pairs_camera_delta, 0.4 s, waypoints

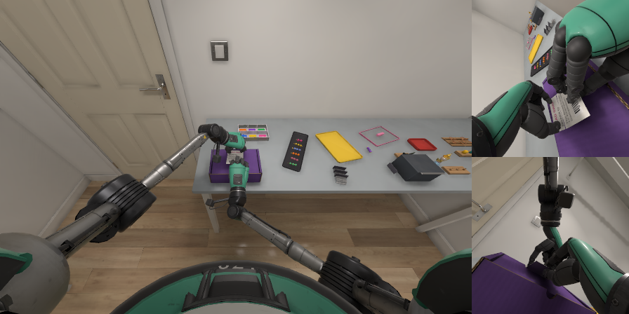R -7 23 692, -1 -40 91, 4 -91 -40, 0, tips 15 37 125, 21 49 125, 4 51 125, -12 48 121, -27 50 109. L 0 -27 755, -4 33 94, -99 9 -8, 26, tips 14 -17 124, 15 -74 125, 6 -43 74, -10 -40 66, -22 -39 60. Base. Head 0 48. Camera 641, 0 -66 -75

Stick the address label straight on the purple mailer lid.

R: position x=+0 y=+4 z=-5 rotation rx=-0.1 ry=+0.0 rz=+0.0 grip=+12 thumb thumb_x=+0 thumb_y=-6 thumb_z=-1 index index_x=+0 index_y=+10 index_z=+1 middle middle_x=+0 middle_y=+9 middle_z=+0 ring ring_x=+0 ring_y=+9 ring_z=+0 little little_x=-1 little_y=+11 little_z=+0 | L: position x=-4 y=+10 z=+11 rotation rx=-0.7 ry=-0.7 rz=+0.9 thumb thumb_x=+5 thumb_y=-3 thumb_z=+0 index index_x=+1 index_y=-5 index_z=+2 middle middle_x=+0 middle_y=+0 middle_z=-1 ring ring_x=+1 ring_y=+0 ring_z=+0 little little_x=+0 little_y=+1 little_z=-1 | base forward=+0 left=+0 turn_left=+0.0
